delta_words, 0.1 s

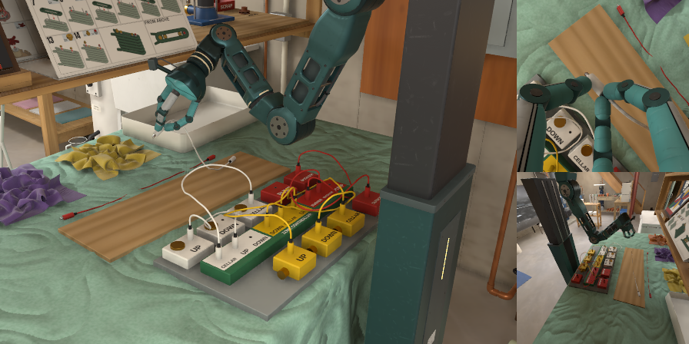R -218 488 1335, -50 86 -6, 25 22 94, 12, tips 0 -23 153, 9 5 149, -9 5 150. Base. Camera 1549, 1 42 91, 100 -2 0

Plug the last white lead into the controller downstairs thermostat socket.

R right 50 down 8 near 33 tipaway 9 cw 8 tipright 3 close 12i488493492m511495493 B500500500
